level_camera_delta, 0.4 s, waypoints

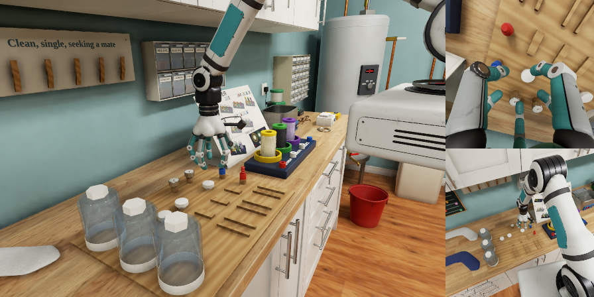R -45 320 800, 0 100 0, -89 1 -46, 70, tips 0 -43 147, 41 -14 147, 26 35 147, -26 35 147, -41 -13 147. Base. Camera 416, -1 33 94, 100 3 0

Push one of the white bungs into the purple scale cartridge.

R486510480500500501499t500500500i500500500m500501500r500500500l500500500
